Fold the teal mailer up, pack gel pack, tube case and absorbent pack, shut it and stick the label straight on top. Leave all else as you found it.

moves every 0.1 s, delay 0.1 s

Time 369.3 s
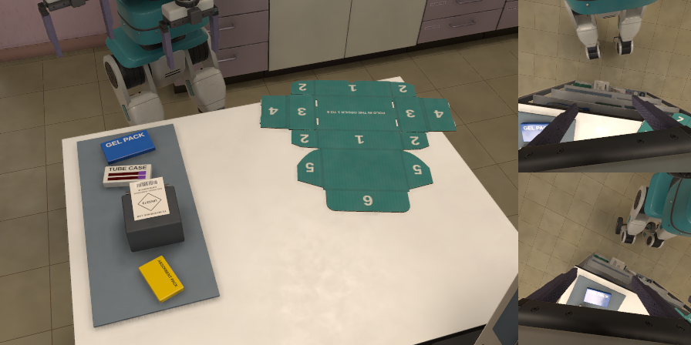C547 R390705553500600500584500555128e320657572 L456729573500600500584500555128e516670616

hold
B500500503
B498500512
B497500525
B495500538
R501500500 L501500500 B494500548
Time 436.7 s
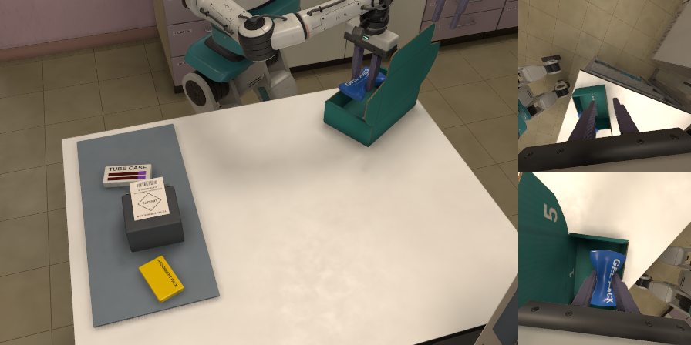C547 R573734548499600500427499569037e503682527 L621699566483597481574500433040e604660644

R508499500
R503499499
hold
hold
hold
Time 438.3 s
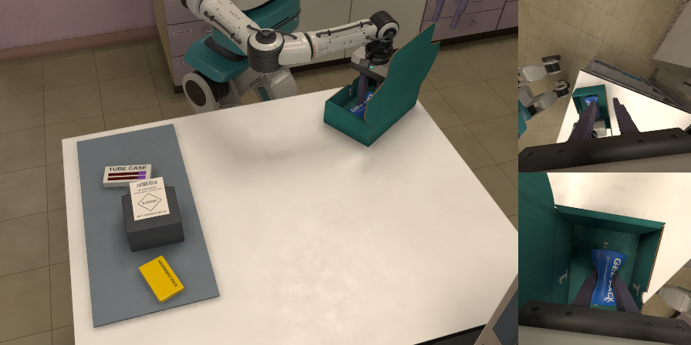C547 R577757549500600500426500567037e505693528 L621699566483597481574500433040e604660644

R500500500500500500540
R500500500500500500540
R500500500500500500540
R500500500500500500526
hold
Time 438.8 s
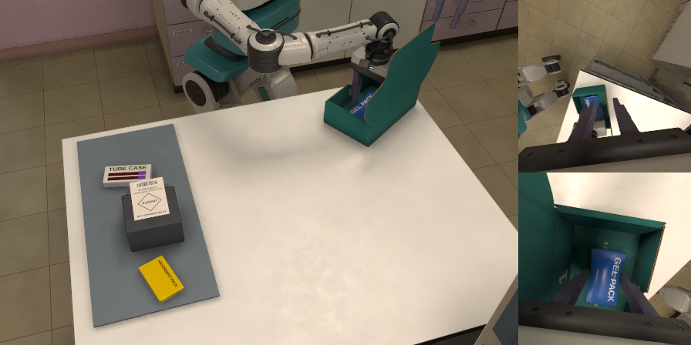C547 R577758549500600500426500567077e505693528 L621699566483597481574500433040e604660644

hold
hold
hold
hold
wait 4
R500474500
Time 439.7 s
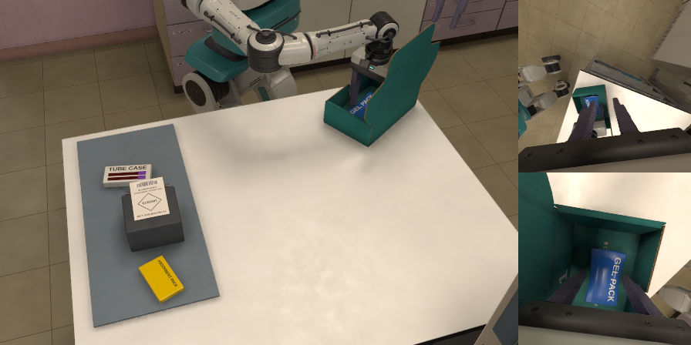C547 R577758549500600500426500567087e505693528 L621699566483597481574500433040e604660644

R497449499
R487443495500502500500
R473455490500504500500e477478486
R457475482500506500500e460487478
R445492477500507500500
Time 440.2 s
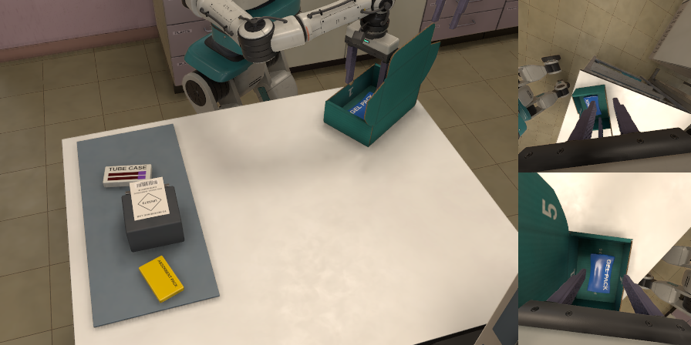C547 R569735546501600500429501570087e501683525 L621699566483597481574500432040e604660644

R440501475501508501500
R439502475501509501493
R438502476500509501500
R438503476500508501494
R438503475501508501500e435500500
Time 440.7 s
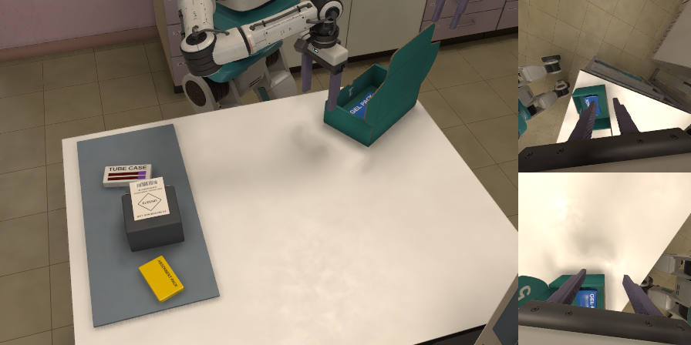C547 R537735532501600499441501580082e469685514 L621699566483597481574500432040e604660644

R438503475501509501500
R438502476500509501500
R439502476500508501500
R439502475500508501500
R439502475500508501500
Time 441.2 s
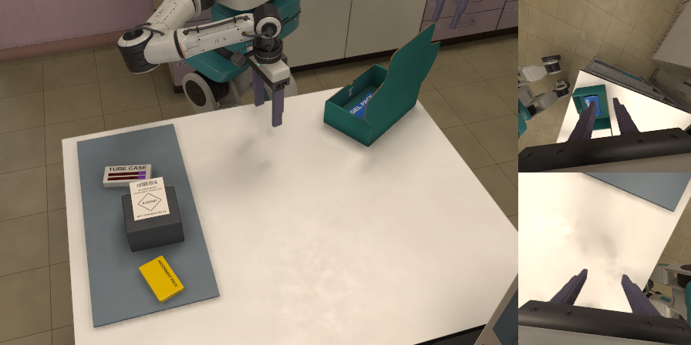C547 R503736519501600500454501589081e433686519 L621699566483597481574500432040e604660644

R439501476500508501500
R440501475500509501500
R440502475500509501500
R439502475500508501500
R439501475500508501500e472500530
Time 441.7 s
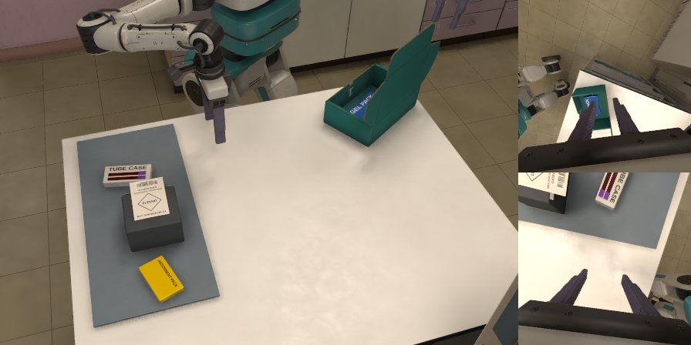C547 R470737505501600500469500595081e406685536 L621699566483597481574500432040e604660644

R439501475500509501500e478503527
R439502476500509501500
R439502476500508501500
R440502475499508501500
R443505476499508501500
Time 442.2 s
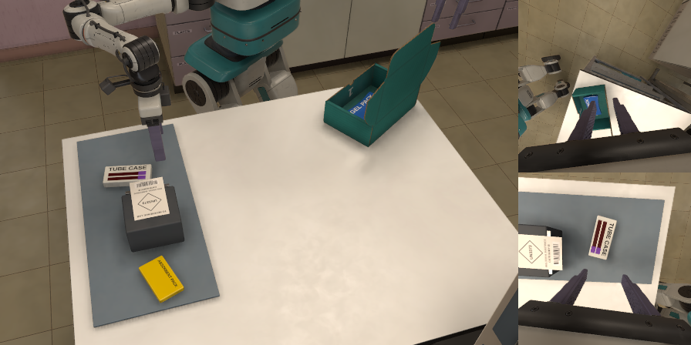C547 R437737492501600501484499599081e394685551 L621699566483597481574500433040e604660644

R457518482499506501500
R473530488499504501500
R485526493
R493514496
R498506498
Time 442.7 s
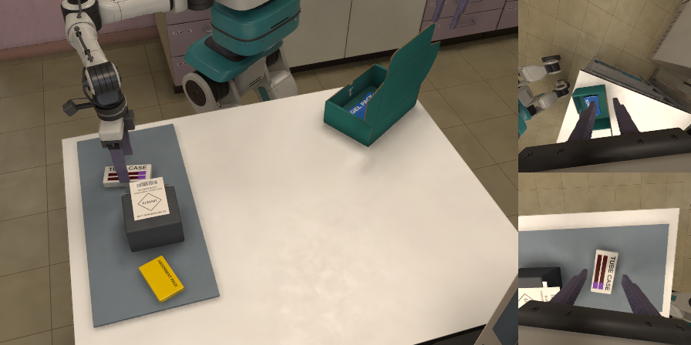C547 R419748485500600501492500600081e392684555 L621699566483597481574500433040e604660644

hold
R500501500500501500500
hold
R501500500500500500500
hold
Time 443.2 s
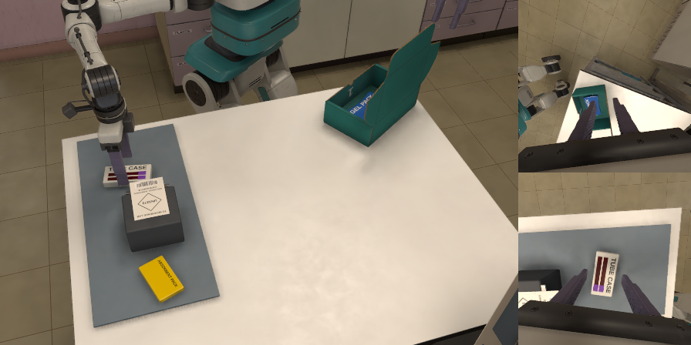C547 R419749485500600500493500600081e392684555 L621699566483597481574500433040e604660644

hold
hold
R501505500e500505499
R501511501
R501516501
R500518501
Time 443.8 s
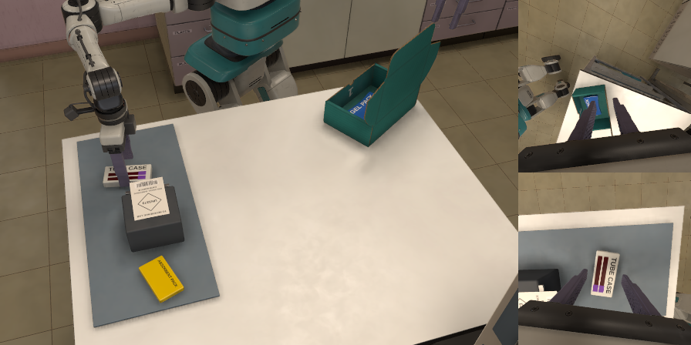C547 R419751485500600500493500600081e392686555 L621699566483597481574500433040e604660644

R500513500
R500506500
hold
hold
R499500500500500500497
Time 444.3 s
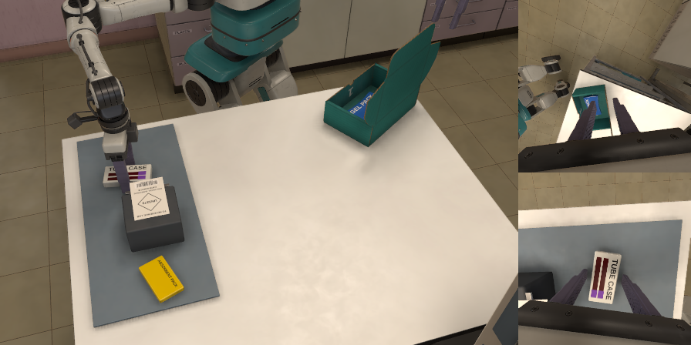C547 R419757485500600500493500600081e392686555 L621699566483597481574500432040e604660644

hold
R500500500
hold
R500500500500500500497
hold
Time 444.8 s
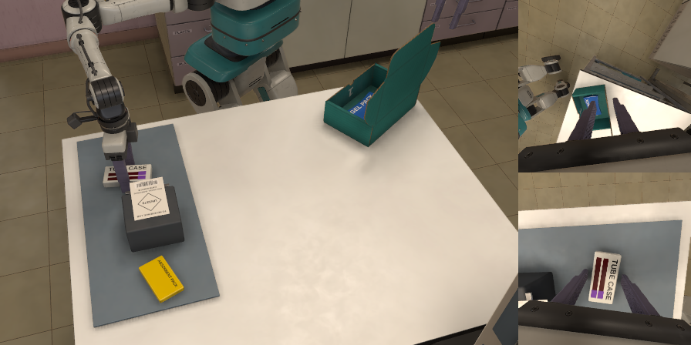C547 R419757485500600500493500600076e392686555 L621699566483597481574500433040e604660644

R500500500500500500497
hold
R500500500500500500497
hold
R500500500500500500497
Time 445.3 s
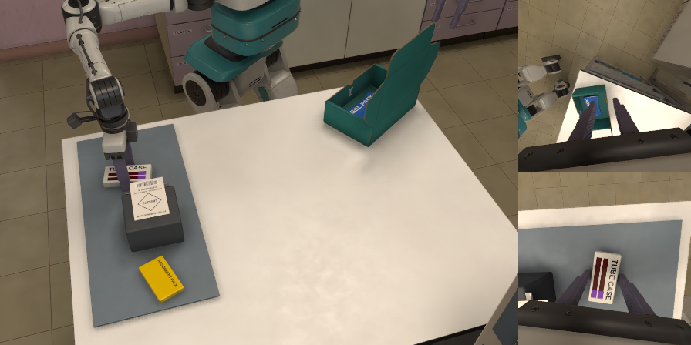C547 R419757485500600500493500600070e392686555 L621699566483597481574500433040e604660644

hold
R500500500500500500497
hold
R500500500500500500497
hold
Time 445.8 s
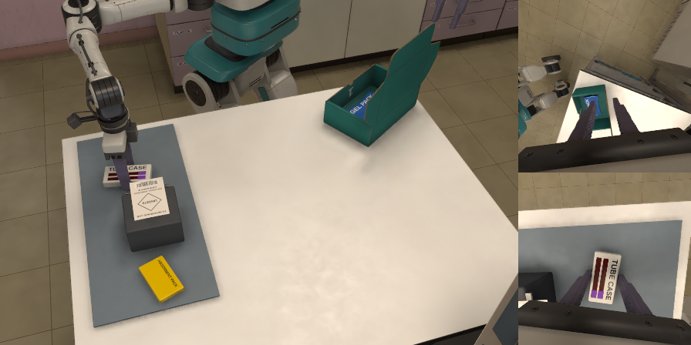C547 R419757485500600500493500600061e392686555 L621699566483597481574500433040e604660644

R500500500500500500497
hold
R500500500500500500497
hold
R500500500500500500497
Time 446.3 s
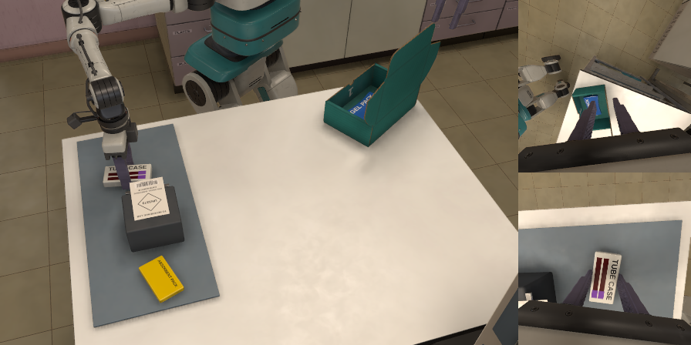C547 R419757485500600500493500600055e392686555 L621699566483597481574500433040e604660644

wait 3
R505474502500499500500
R513452505500498500500
R532459513500496500500
R550479520500493500500
R558491523500492500500e507503487
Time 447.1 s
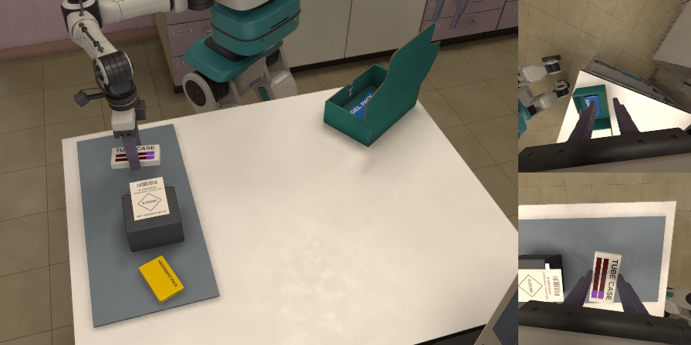C547 R429742489500600500488500599055e392685554 L621699566483597481574500433040e604660644

R559495524501492500500e510504483
R560497524501491500500e514502478
R561498524500491500500e518501475
R561497525500492499500
R560497525501492499500
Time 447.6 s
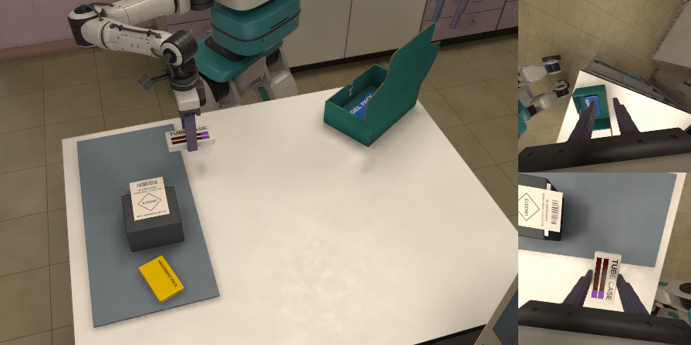C547 R461740502499600499472501596055e399686544 L621699566483597481574500433040e604660644

R559497524501492499500
R559497524501492499500
R560497524500492499500
R560497524500492500500
R559497524501492500500e555498472 Le500499500
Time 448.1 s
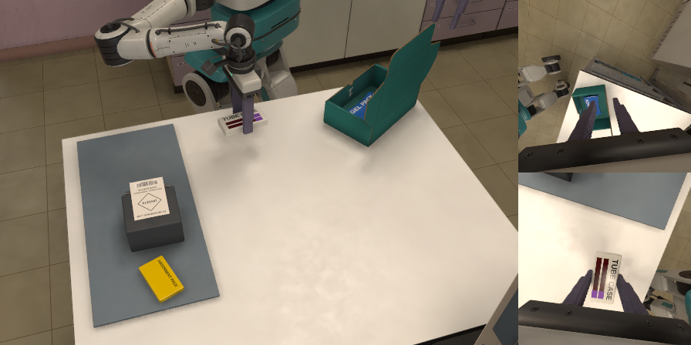C547 R494738515500600499458500591055e418686526 L621699566483597481574500433040e604660644

R559497523501492499500e557497477
R560496523500491499500e560497482
R560497524500491499500e561498487
R560497524500492499500e562497493
R559498525500492499500e562496499
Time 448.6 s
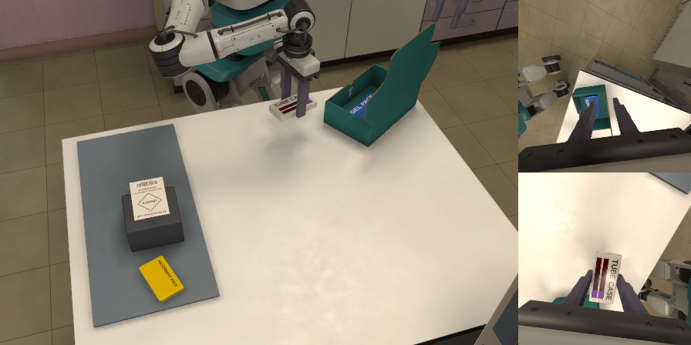C547 R526736528499600500444500583055e451685514 L621699566483597481574500433040e604660644

R559497524500492499500
R560496524500492499500
R560496524500492499500
R559497523500492499500
R555497521500492499500
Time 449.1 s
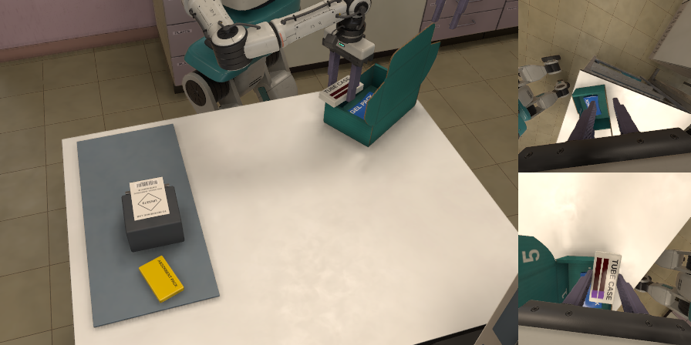C547 R558735541499600501433499574055e486683518 L621699566483597481574500433040e604660644

R547498519499493499500
R532498512499495499500e528494518
R517499505e512495509
R507499501
R503500500
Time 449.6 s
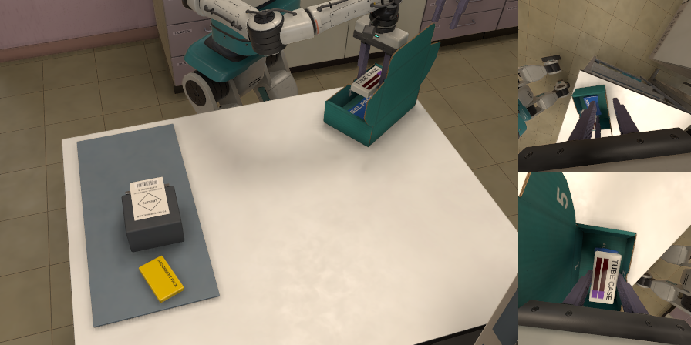C547 R577734549499600500426500568055e506681529 L621699566483597481574500433040e604660644

R501499500500499499500
hold
R500500500
hold
R500503500
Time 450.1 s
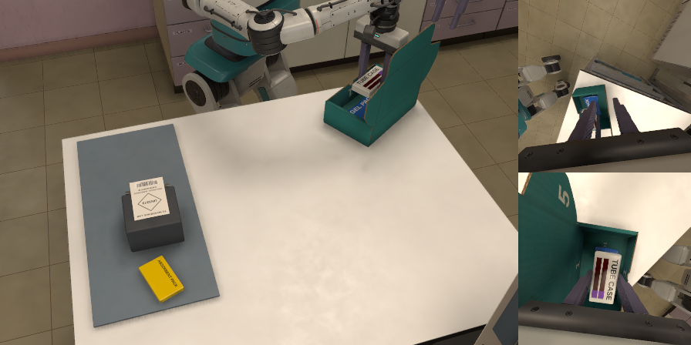C547 R577734549500600500426500567055e506681529 L621699566483597481574500432040e604660644

R500516500
R500532500
R500539499
R500538500
R500528500
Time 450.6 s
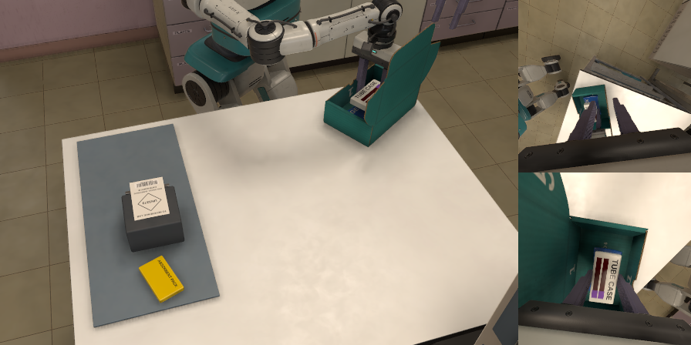C547 R577747549500600500426500567055e506687528 L621699566483597481574500432040e604660644

R500516500
R500507500
R500503500500500500512
R500501500
hold
